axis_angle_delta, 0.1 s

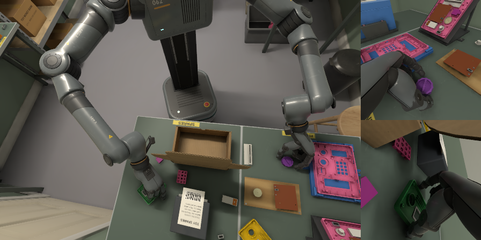R 709 -272 816, 36 -40 -84, 81 59 7, 61, tips 15 -6 123, 28 100 125, 6 43 75, -13 40 67. L 723 269 813, 36 -42 -83, -69 -72 6, 32, tips 18 -12 124, 26 -77 125, 6 -44 75, -13 -40 67. Base. Camera 743 -70 1523, -38 -4 -92, 22 97 -13

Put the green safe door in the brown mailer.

right position: 0.0 -0.2 -0.6; rotation: -0.42 0.87 -0.24 0.6; gripper: 4.4; thumb: 0.2 1.2 0.0; index: -0.1 -1.2 0.0; middle: 0.0 0.0 0.0; ring: 0.0 0.0 0.0
left position: 0.1 0.0 -0.5; rotation: 0.89 0.26 0.37 0.5; gripper: 0.9; thumb: -0.1 -1.1 0.0; index: -0.1 0.9 0.0; middle: 0.0 0.0 -0.1; ring: 0.0 0.0 0.0
base: 0.0 0.0 0.0
